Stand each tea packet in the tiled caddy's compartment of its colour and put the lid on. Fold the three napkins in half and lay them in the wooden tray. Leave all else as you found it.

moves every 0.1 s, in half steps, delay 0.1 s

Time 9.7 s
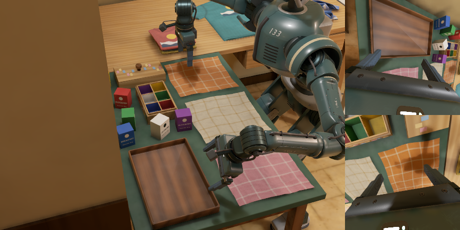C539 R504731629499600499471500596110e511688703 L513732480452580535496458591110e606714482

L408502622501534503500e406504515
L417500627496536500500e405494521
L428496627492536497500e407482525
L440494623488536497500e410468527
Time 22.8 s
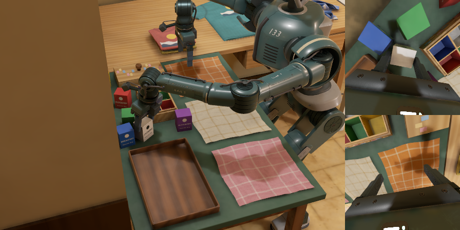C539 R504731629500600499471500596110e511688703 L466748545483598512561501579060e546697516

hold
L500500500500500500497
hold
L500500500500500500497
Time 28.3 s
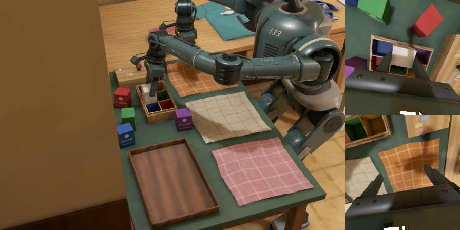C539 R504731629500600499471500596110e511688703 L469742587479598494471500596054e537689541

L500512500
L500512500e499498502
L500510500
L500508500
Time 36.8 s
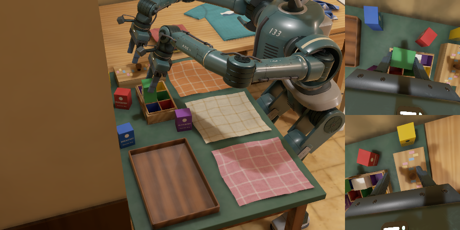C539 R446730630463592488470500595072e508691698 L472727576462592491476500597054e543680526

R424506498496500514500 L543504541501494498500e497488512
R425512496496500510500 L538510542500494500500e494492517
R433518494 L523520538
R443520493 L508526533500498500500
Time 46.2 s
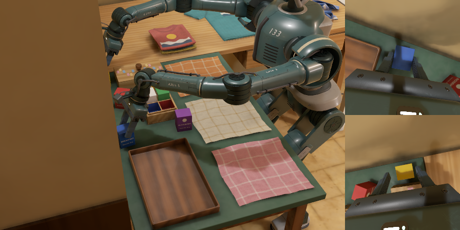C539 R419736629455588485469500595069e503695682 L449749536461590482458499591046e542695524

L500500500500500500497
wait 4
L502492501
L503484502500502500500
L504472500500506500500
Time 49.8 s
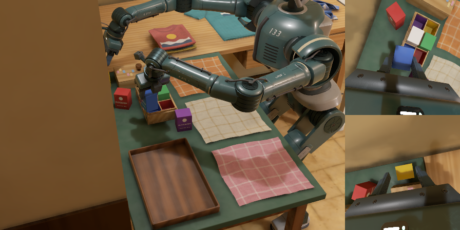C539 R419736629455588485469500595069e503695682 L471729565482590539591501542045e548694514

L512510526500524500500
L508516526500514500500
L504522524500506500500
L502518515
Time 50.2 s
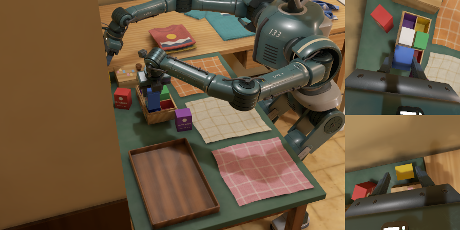C539 R419736629455588485469500595069e503695682 L472733571486590541595501530045e546695516

L501512510
hold
L501502503
hold
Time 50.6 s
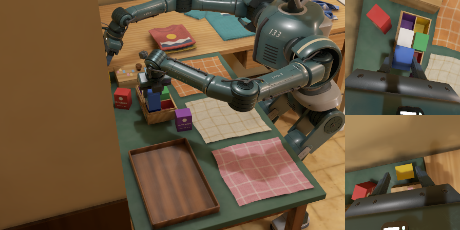C539 R419736629455588485469500595069e503695682 L473735573486590541595501530045e546696517

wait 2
L501502498
L501504498
L500508500
L500510500500502500500
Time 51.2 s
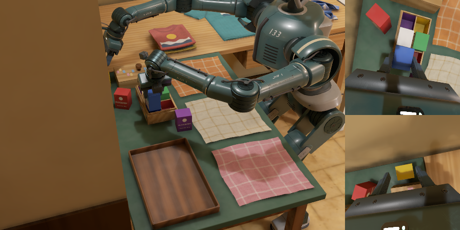C539 R419736629455588485469500595069e503695682 L473736572486590541595501530045e546696516

L500512500
L500512500
L500512500
L500510500
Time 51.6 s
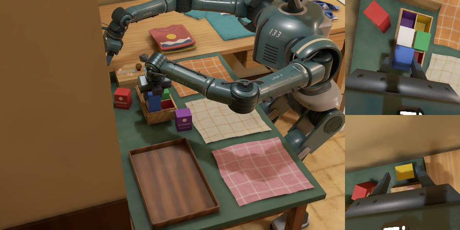C539 R419736629455588485469500595069e503695682 L473738572487590541596501529045e546697516

L500510500
L500510500
L500512500
L500512500
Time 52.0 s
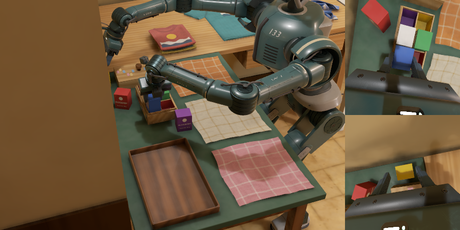C539 R419736629455588485469500595069e503695682 L473740572487590541596501529045e546699516

L500512500
L501510498
L501510498
L500510500
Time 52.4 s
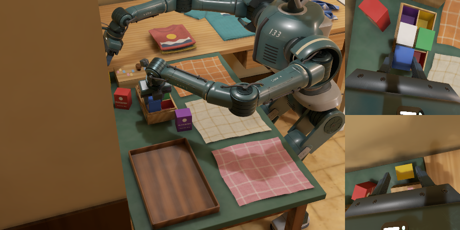C539 R419736629455588485469500595069e503695682 L473743572487590541596501529045e546700516

L500512500
L500512500
L498512499
L498510499
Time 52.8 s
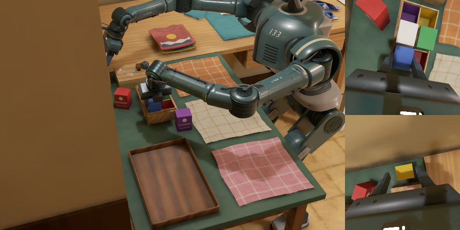C539 R419736629455588485469500595069e503695682 L473746572487590541596501529045e546702516

L500510500
L502508501
L500506500
hold
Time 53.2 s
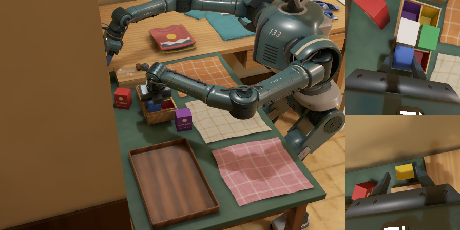C539 R419736629455588485469500595069e503695682 L473747572487590541596501530045e547702516

L500500500
hold
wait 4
L500500500500500500517
hold
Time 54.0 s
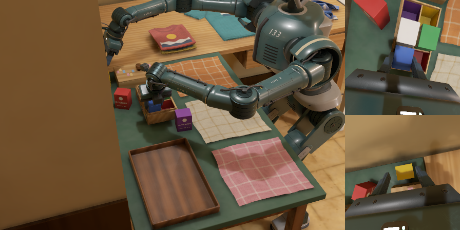C539 R419736629455588485469500595069e503695682 L473747572487590541596501530050e546702516

hold
hold
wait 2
L500492500
L500482500500498500500
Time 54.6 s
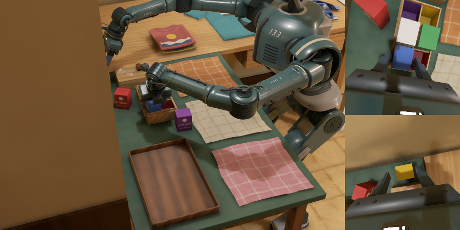C539 R419736629455588485469500595069e503695682 L473747572487590541596501530062e546702516

L501470498
L502462497500496500500
L507456493500488500500
L511456490498480499500
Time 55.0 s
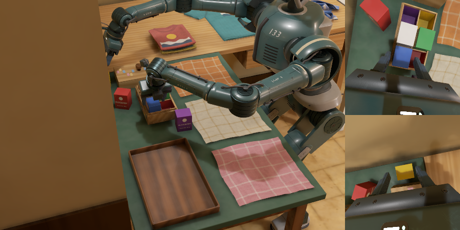C539 R419736629455588485469500595069e503695682 L473740572485590540595501533062e547699515

L516470489499474497500
L519484488499470497500
L519496488499470497500
L521500489499470497500e519486477
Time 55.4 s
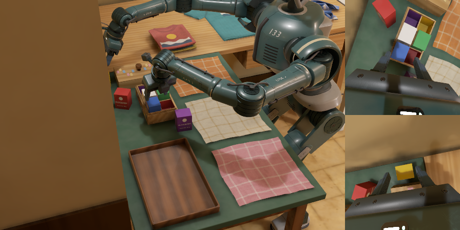C539 R419736629455588485469500595069e503695682 L477734569479591536586500551062e551696509

L521502489499468497500
L521502489498468496500
L521504489498470496500
L521504489499468497500
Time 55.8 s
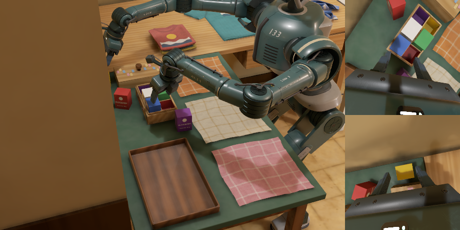C539 R419736629455588485469500595069e503695682 L481735567473592529571499570062e555693505

L521502489499468497500
L521502489499470497500
L521504489499468497500
L519504488498468496500
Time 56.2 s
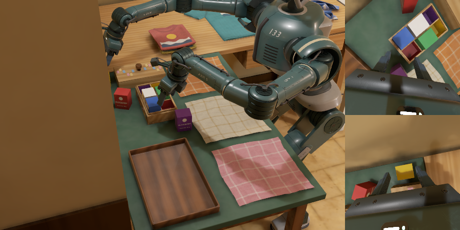C539 R419736629455588485469500595069e503695682 L486735564469592522552498585062e558692502

L521502489498468496500
L521502489499470497500e509486494
L521504489499470497500
L521504489499468497500
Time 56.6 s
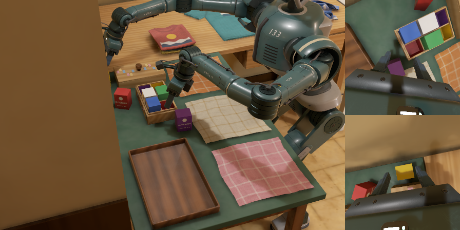C539 R419736629455588485469500595069e503695682 L490736562467593513530498595062e560690500

L521504489499468497500
L521502489498468496500
L521502489498468496500
L521504489499470497500
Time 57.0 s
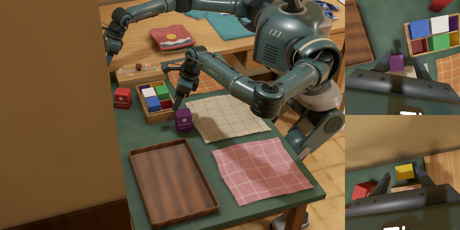C539 R419736629455588485469500595069e503695682 L495736560467594503506499600062e561688500

L518504490498472499500
L515502491498476499500
L513500494499482497500
L509502494499484497500e503488499
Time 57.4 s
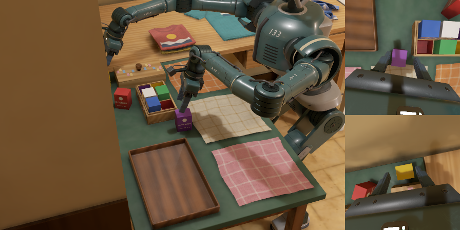C539 R419736629455588485469500595069e503695682 L499737558468595496486499599062e561688500

L507502497498488499500e498492503
L506500499500494500500
hold
hold
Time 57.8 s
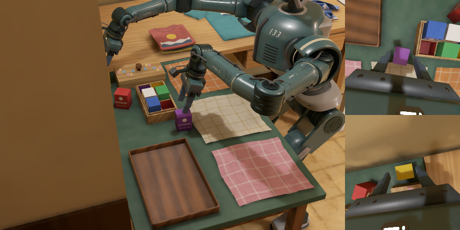C539 R419736629455588485469500595069e503695682 L500737557469595494479500598062e561687500

hold
L500506500
L500512500
L500518500
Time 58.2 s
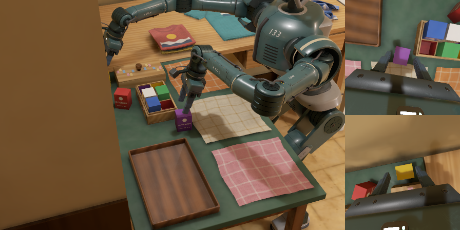C539 R419736629455588485469500595069e503695682 L500739557469595494479500598062e561688500

L500524500
L501530498
L501532498
L501530498498500499500
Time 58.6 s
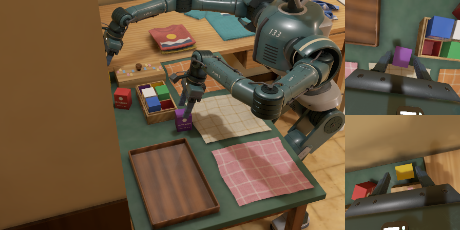C539 R419736629455588485469500595069e503695682 L500744557469595494479500598062e561690500

L502524501
L500516500
L500510500
hold
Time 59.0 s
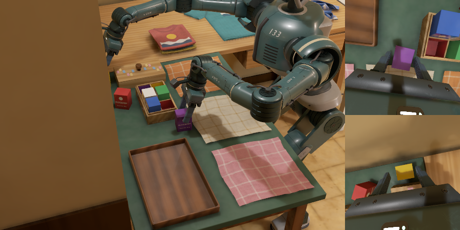C539 R419736629455588485469500595069e503695682 L500749557469595493479500598062e560693500

hold
L500500500500500500497
L500500500500500500496
L500500500500500500497
